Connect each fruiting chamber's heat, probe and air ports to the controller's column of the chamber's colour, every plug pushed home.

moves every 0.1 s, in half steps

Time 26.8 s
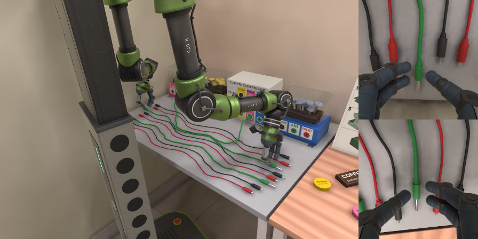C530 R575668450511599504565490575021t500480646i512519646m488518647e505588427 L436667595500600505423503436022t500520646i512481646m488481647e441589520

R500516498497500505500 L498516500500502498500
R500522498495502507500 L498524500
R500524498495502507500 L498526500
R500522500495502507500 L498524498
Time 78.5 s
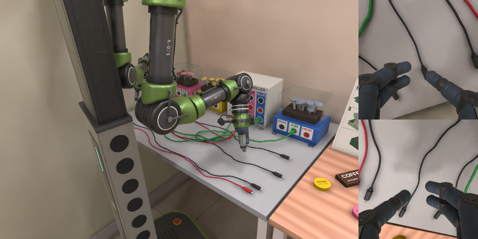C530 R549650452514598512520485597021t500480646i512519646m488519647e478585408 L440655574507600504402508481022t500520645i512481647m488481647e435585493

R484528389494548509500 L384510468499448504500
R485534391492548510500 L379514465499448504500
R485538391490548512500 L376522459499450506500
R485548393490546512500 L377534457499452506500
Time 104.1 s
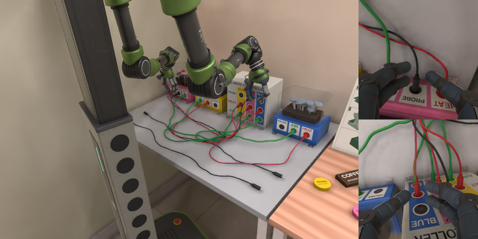C530 R576633513498599512435489575021t500480645i512518647m488519647e516583449 L472656615511599497427510567021t500519645i512481647m488481646e444588526

R519516380498552500500 L444492446498454502500
R512518385498552500500 L447494449499452504500
R505518389498552498500 L450494451499452504500
R499520390499552496500 L452496452499452504500
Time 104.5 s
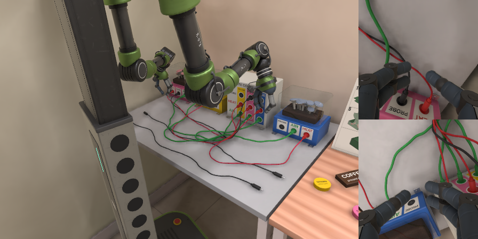C530 R579636494501599512459490591021t500480645i512518647m488518647e513586440 L464655607510600499412509546021t500520645i512482646m488481646e441589520

R496522389503552495500 L452496454500454502500
R494526389505552493500 L452496454500454502500
R495528391505552493500 L455496456500454502500
R493532393505552493500 L455498456498452502500
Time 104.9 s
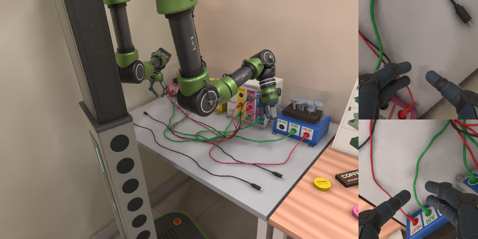C530 R579640477507599513486488598021t500480645i512518647m488518647e506588431 L456654600508600502403508522021t500520645i512482646m488481646e439588515

R494532397505552495500 L455500456499452504500
R492536400503552495500 L455502456499452504500
R495538403502552498500 L455502456499454504500
R493542403500552500500 L453506456498454502500
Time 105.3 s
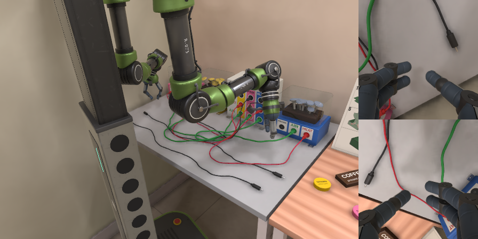C530 R578646461513598512514486598021t500480645i512518647m488518647e500588426 L449655594506600504400506496021t500520645i512482646m488481646e438588510

R496544405498552502500 L452510454498454502500
R494550407497552505500 L452516454500452502500
R495556411498550509500 L452524452500452502500
R496564419496548511500 L455536456500454502500
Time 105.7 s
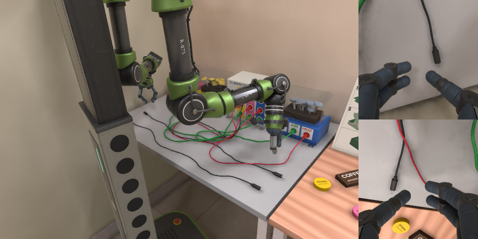C530 R578654446514599507542487590021t500480645i512518647m488518647e498589424 L441657587504600505405505470021t500520645i512482646m488481646e438588506

R497570431494546513500 L460546463498456502500
R498570449494540513500 L470552473498464502500
R497564466494532511500 L482550483498472502500
R498544482495520507500 L490536492500482502500
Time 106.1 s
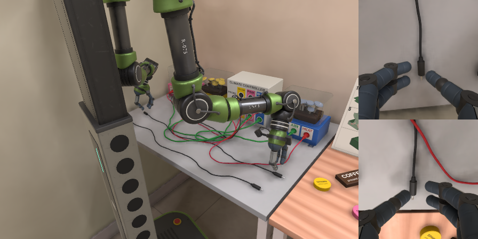C530 R577665437508600502562493578021t500480645i512518647m488518647e503588426 L436665582502600505413504451021t500520645i512482646m488481646e439588505

hold
hold
hold
hold
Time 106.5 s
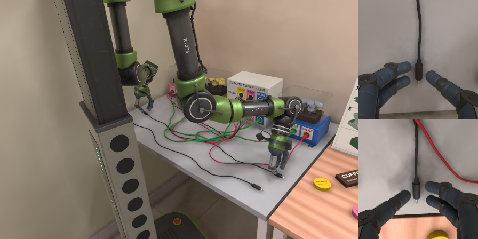C530 R577668436506600501565495576021t500480645i512518647m488518647e505588426 L436667582501600505415503447021t500520645i512482646m488481646e439588506

hold
hold
hold
hold
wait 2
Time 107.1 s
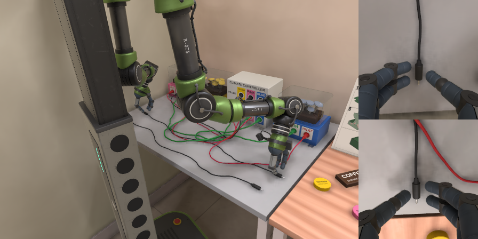C530 R577668436506600501565495576021t500480645i512518647m488518647e505588426 L436667582501600505415503447021t500520645i512482646m488481646e439588506

R496512501500500502500 L498514500
R494524501501500504500 L498528500
R494532501 L498534500498498500500
R496530499 L498532500
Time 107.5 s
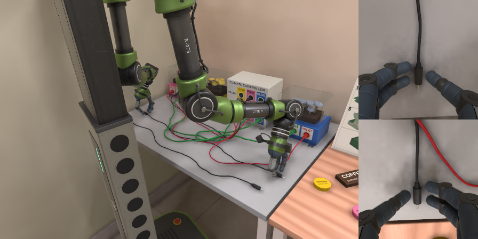C530 R577671436505600501565496576021t500480645i512518647m488518647e506588426 L436671582501600505415503447021t500520645i512482646m488481646e439588507

R498520498
R498510498 L498512498
R498504498500500500500
hold
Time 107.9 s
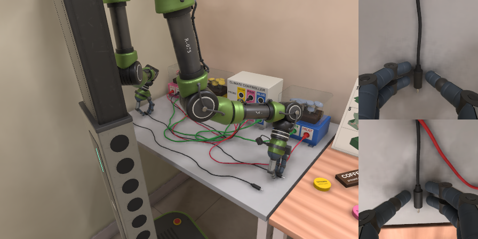C530 R576673436504600501565496576020t500481645i512518647m488518647e507588427 L436673582501600504416503446020t500519645i512482646m488481646e439588508

hold
hold
Rt500504501i500495500m500495500 Lt500497501i500505500m500504500
hold
Ri500495500m500495500 L500502500502500498500m500504500
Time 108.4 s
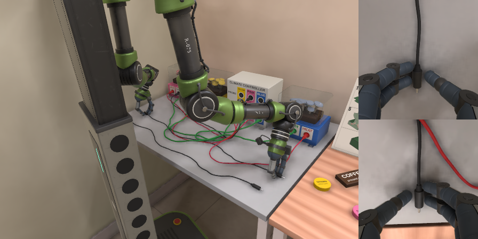C530 R576673436504600500565497576015t500483646i512515647m488515647e507588427 L435673582500600504416502446016t500517646i512485647m488484646e439588508

Rt500505500i500495500m500495500 Lt500495500i500505500m500504500
Rt500504498i500498499m500498499 Lt500495500m500504500
Rt500511496i500493497m500493497 L502504500t500497499i500501500m500501500
Rt500517492i500487494m500487494 Lt500491496i500507497m500506497
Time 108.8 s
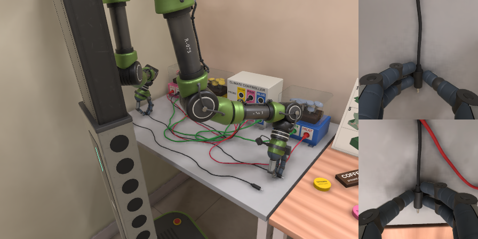C530 R576673436504600501565497576007t500487644i512511646m488512646e507588427 L435673582501600504416503446010t500514645i512488647m488487646e439588508

Rt500521490i500484493m500483493 Lt500483492i500513494m500512495
Rm500484493 Lt500480490i500516493m500516493
hold
hold
hold
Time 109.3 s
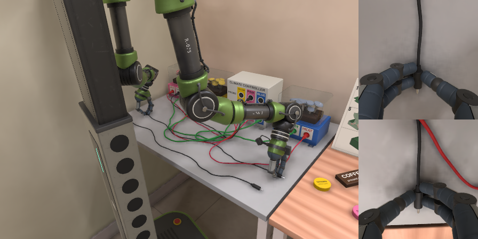C530 R576673436504600501565497576005t500488644i512510645m488511646e507588427 L436673582501600504416503446006t500512644i512490646m488488645e439588508

R500484502 L500486500
R503464505502498498500 L503468504500502500500
R513438516503488493500 L513442512500508500500
R524422530506478489500 L525426522500518498500
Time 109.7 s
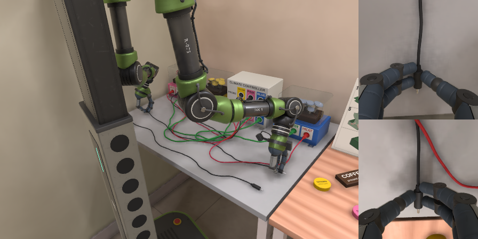C530 R578667438506600502563495577005t500488644i512510645m488511646e506588426 L437668583501600504415503448006t500512644i512490646m488488645e439588507

R541420555506466489500 L548422537501528496500
R552428579507458493500 L569430552501536494500
R556440599505452497500 L588446554500542492500
R548450611506450499500 L600464550500546492500
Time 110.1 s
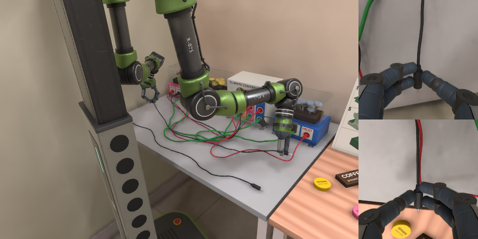C530 R586656450509599507544490589005t500488644i512510645m488511646e508588428 L448657590505600504406506466006t500512644i512490646m488488645e439588511

R531454614504450499500 L604478532500546492500
R512454610504450499500 L603486516500546492500
R492452602506450499500 L599490497500546490500
R478450596506450499500 L597492485500546490500
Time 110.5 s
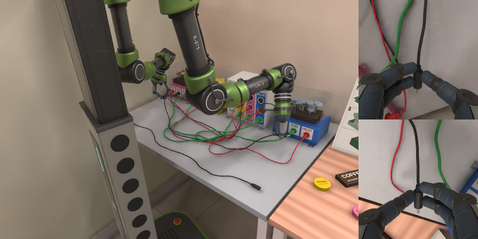C530 R589650466507599510521488597005t500488644i512510645m488511646e513587433 L463655593509600502401509487006t500512644i512490646m488488645e439588516

R469448592506450499500 L595494473500548490500
R464448589506450499500 L591496468500548492500
R461450589506450499500 L590496462500546492500
R458452588506450501500 L588496458500546492500
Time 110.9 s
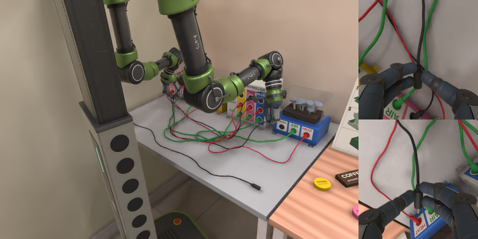C530 R583641482504599515490485598005t500488644i512510645m488511646e512587436 L480654588514599499402514516006t500512644i512490646m488488645e439588516

R454452589504450501500 L587498454500546490500
R450452589504450501500 L586498452500546490500
R447454592504450501500 L588498450500546490500
R444458597505450503500 L590496450498548492500
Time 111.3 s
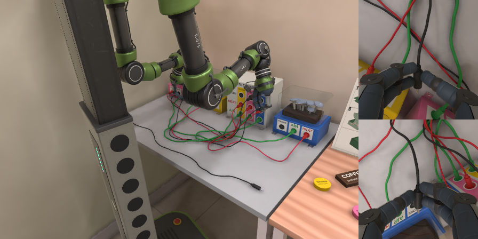C530 R575634497499598518464483592005t500488644i512510645m488511646e512586439 L494654581518598495410518540006t500512644i512490646m488488645e438588516

R439464604505450503500 L593498447500548492500
R436472609505450503500 L595500445500546492500
R433482615504450501500 L601508441500546492500
R429494616504452501500 L604516439498544492500
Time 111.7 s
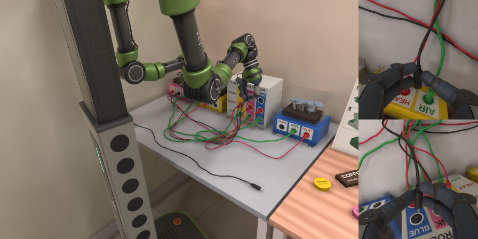C530 R565630515493598518440481578005t500488644i512510645m488511646e512585446 L509655572520598490425521562006t500512644i512490646m488488645e440589518

R433514613506456501500 L601530443498540492500
R441534603506462501500 L590542450498534492500
R461544581504474501500 L571546466499522494500
R479544557 L549544482499512496500
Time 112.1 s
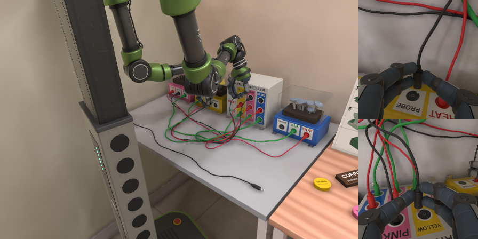C530 R557635531489598518426479564005t500488644i512510645m488511646e512583454 L524661565521597486437524574006t500512644i512490646m488488645e446588521

R492532532 L529530494
L514516497
hold
R498500498
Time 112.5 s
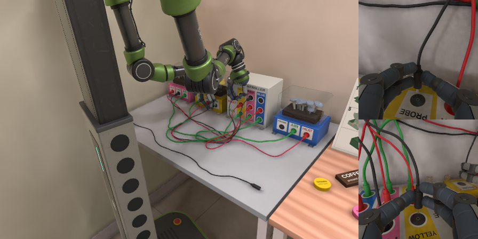C530 R556638534488598519426479563005t500488644i512510645m488511646e513581456 L526664564521597486438524575006t500512644i512490646m488488645e449588523

hold
hold
hold
hold
R507500503502500498500 L505500505500498500500
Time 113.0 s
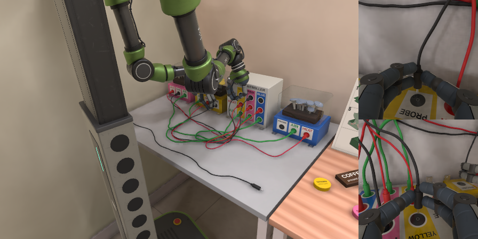C530 R556638534488598519426479563005t500488644i512510645m488511646e513581456 L526664565521597486438525575006t500512644i512490646m488488645e449588523

R514502509502498498500 L512500510500496500500
R517502513 L515500515
R517502513 L515500515
R515500513 L515498513
